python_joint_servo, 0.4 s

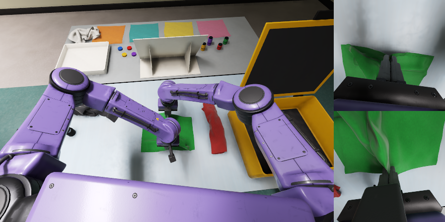R joints 81 -3 59 61 -63 -70 -103, 506 40 54, 0 -1 -100, -10 100 0, 6. L joints 84 17 56 110 -91 -70 126, 325 23 54, 0 0 -100, -10 100 0, 6. Torso joints 812. Base. Head 6 60. Camera 116 7 771, 49 5 -87, 10 -100 0
right.servo_j([1.422, -0.052, 1.030, 1.058, -1.097, -1.223, -1.790])
right.gripper.move(0.006)
left.servo_j([1.468, 0.291, 0.980, 1.926, -1.583, -1.218, 2.194])
left.gripper.move(0.006)
torso.move(0.812)
base.move(0.000, 0.000, 0.000)
head.move(0.100, 1.051)

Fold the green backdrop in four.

right.servo_j([1.421, -0.053, 1.030, 1.057, -1.097, -1.223, -1.790])
right.gripper.move(0.005)
left.gripper.move(0.002)
head.move(0.100, 1.048)
